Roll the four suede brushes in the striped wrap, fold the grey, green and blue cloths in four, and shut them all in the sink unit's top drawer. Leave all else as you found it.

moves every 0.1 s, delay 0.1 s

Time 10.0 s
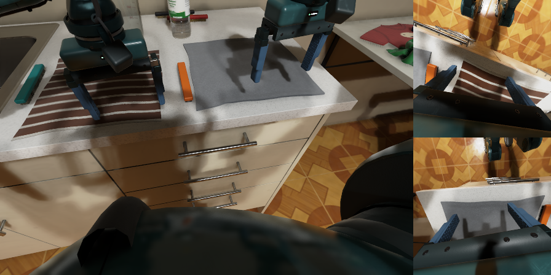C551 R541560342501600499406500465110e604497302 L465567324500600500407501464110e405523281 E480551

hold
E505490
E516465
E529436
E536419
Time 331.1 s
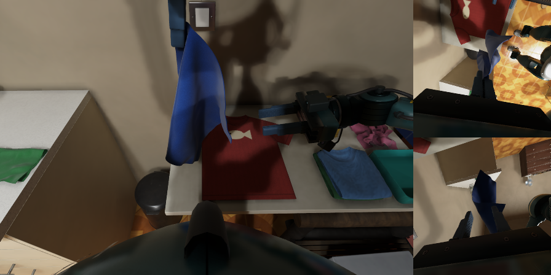C548 R532576330402521501499500400043e630543273 L492534332491599514502514401002e441472275 E500548

R501499501500502499500 L500500500500495500500e497503505
R501498501500502499500 L500500500500495500500e498503504
R500498500500502500500 L500500500500495500500e499503504
R500499501500503500500 L500500500500494500500e499502504
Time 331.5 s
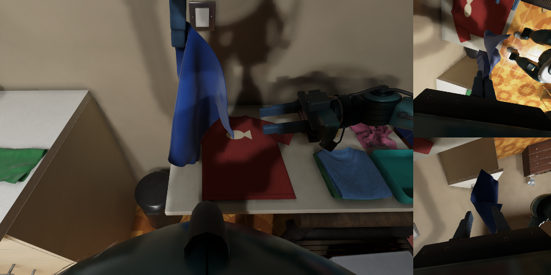C548 R532576331402522504496500400043e631542272 L491534332490599513510514401002e440473277 E500548

R501498501500503499500 L500500500500493500500
R501498501500503499500 L500500500500493500500e499502504
R501498501500503499500 L500500500500493500500
R500498501500504499500 L500500500500492500500e499503505
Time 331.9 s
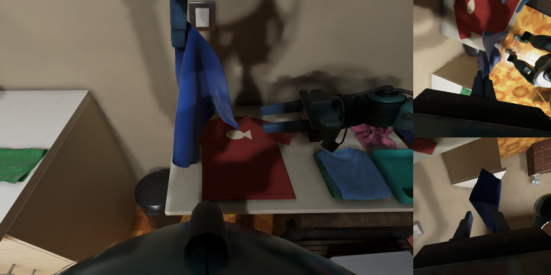C548 R532575331403523509491500400043e631541270 L491534332489599512520514403002e440474278 E500548

R500498501500504499500 L500500500500491500500
R501498501499503499500 L500500500500491500500e500503504
R501498502499503499500 L500500500500492500500
R501498502500504499500 L500500500500492500500e500503504
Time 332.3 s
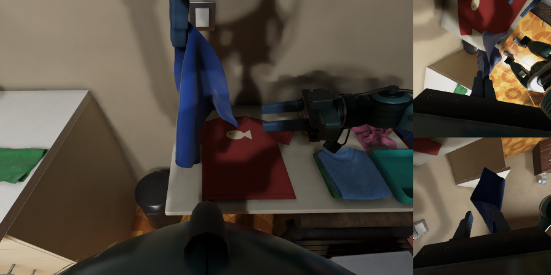C548 R532574332404525514486499401043e632541269 L491534332487599510533514407002e440475280 E500548

R501497501500504499500 L500500500501491500500
R501497501500504499500 L500500500501491500500e501502503
R501497501500504499500 L500499500500491500500e499504506
R501498502500504499500 L500500500500490500500e498505508
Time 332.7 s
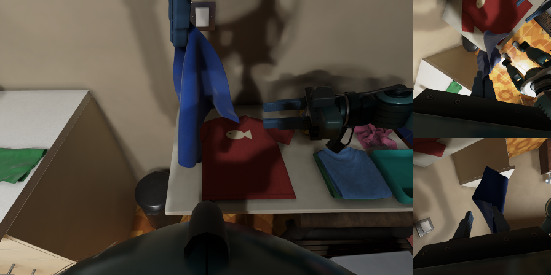C548 R533573333406526520479500402043e633540267 L491534332486599509546514412002e440476282 E500548

R501498502500504500500 L500501500500491500500
R501498501500504500500 L500500500500491500500
R501497501499504499500 L500499500500491500500
R500497501499504499500 L500500500500491500500
